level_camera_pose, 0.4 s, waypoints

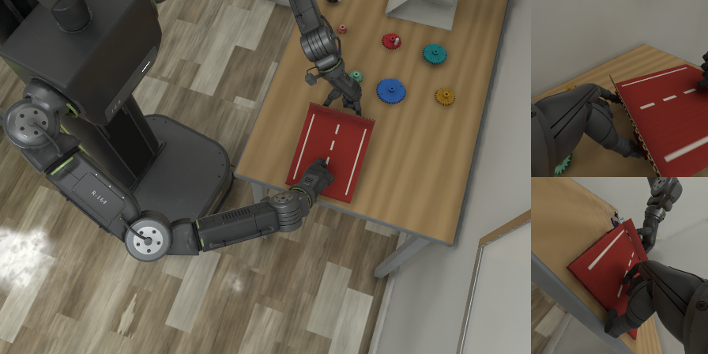R 116 1150 414, 41 90 13, 32 -28 91, 32, tips 12 9 91, 13 71 91, 5 37 62, -9 33 56, -18 33 50. L 175 1114 590, -10 94 -32, -95 0 31, 56, tips 15 9 103, 16 -84 105, 5 -37 62, -8 -34 55, -18 -33 50. Base. Camera 1160, -2 94 35, 100 2 0
R529787354541590513532472591032t500500500i500500500m500500500r500500500l500500500 L544778398490594468405500531056t500500500i500500500m500500500r500500500l500500500 B500500500

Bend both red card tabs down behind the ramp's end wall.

R529782354541590513532473591036t500501500i501510503m500500501r500500501 L546772405489594467405500531052t509499500i504507502r500500501
